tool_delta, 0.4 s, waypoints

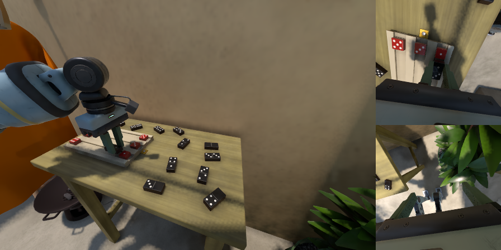R 290 123 65, 0 100 0, 92 0 -38, 110. L -222 249 302, 0 100 0, -32 0 -95, 23. Base. Camera 297, 0 50 87, 100 0 0

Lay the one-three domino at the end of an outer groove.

R500500500 L502500515500500500494
